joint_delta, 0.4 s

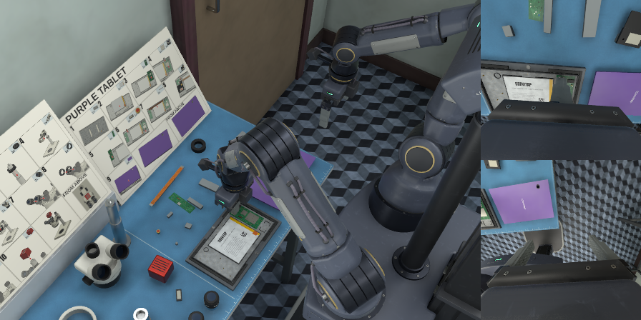R joints 1 -1 6 122 -23 62 17, 322 -239 1012, 0 0 -100, 0 -100 0, 110. L joints -25 47 -9 107 -22 35 36, 429 75 836, 0 0 -100, -1 -100 0, 0. Torso joints 513. Base. Camera -15 768 2161, 31 -51 -80, -84 -55 2

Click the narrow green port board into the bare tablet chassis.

L562478565452456570296516 B500500500
